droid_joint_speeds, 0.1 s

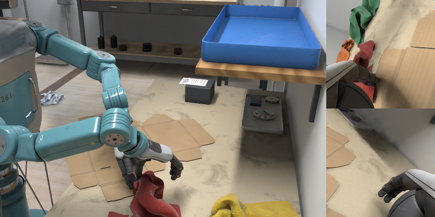R joints 72 14 -24 53 50 -76 -11, 693 -170 61, -12 20 -97, 90 44 -2, 75, tips 15 2 124, 21 92 125, 4 92 126. L joints 84 -1 -83 63 60 -48 -11, 607 -116 14, 32 8 -94, -30 95 -2, 96, tips 14 13 122, 21 -107 124, 4 -105 126. Torso joints 228. Base. Camera 908 -896 621, -23 87 -43, 97 26 -1

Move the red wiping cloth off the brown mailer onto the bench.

[-0.12, -0.03, 0.00, -0.08, -0.01, 0.16, -0.10, 0.22, 0.000, 0.000, 0.000, 0.000, 0.000, 0.000, 0.000, 0.000, 0.000, 0.00, 0.00, 0.00, 0.00, 0.00, 0.00, 0.00, 0.07, -0.013, 0.001, 0.007, 0.000, 0.021, 0.010, 0.000, 0.000, 0.000, 0.000, 0.000, 0.000, 0.00]
